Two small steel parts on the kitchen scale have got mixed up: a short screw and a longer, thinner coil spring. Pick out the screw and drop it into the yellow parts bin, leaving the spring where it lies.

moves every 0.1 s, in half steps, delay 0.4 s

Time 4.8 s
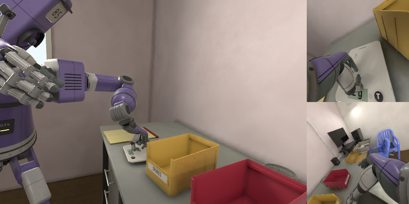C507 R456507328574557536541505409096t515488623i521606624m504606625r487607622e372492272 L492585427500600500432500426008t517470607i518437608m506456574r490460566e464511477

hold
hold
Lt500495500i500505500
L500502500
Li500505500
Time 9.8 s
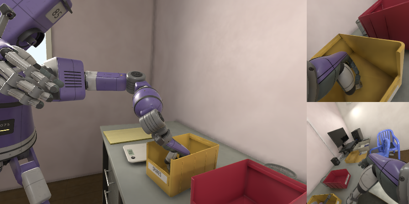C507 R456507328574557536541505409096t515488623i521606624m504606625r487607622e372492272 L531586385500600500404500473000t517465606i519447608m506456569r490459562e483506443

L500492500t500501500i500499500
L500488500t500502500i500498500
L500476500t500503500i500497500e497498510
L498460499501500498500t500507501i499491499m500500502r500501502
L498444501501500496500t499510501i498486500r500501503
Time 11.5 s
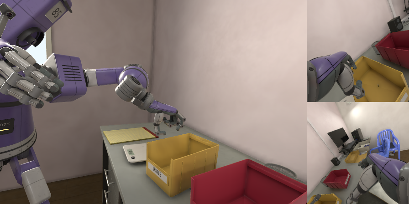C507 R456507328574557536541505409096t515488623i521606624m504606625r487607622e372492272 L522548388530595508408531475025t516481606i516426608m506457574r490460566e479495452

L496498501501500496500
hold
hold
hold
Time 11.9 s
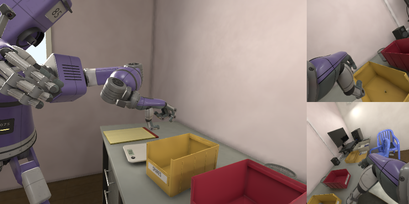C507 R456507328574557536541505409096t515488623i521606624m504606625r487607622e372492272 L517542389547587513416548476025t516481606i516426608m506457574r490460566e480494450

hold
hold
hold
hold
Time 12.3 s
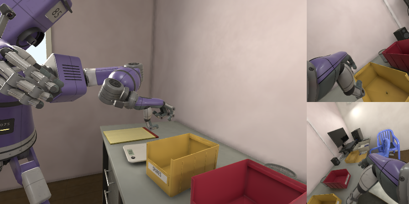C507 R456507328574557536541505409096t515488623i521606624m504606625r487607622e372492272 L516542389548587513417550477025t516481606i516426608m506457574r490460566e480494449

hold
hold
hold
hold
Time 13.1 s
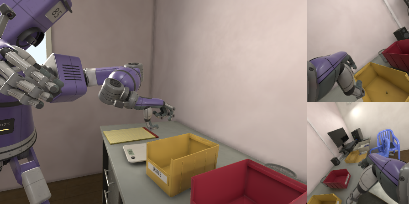C507 R456507328574557536541505409096t515488623i521606624m504606625r487607622e372492272 L516542389548587513417550477025t516481606i516426608m506457574r490460566e480494449

done
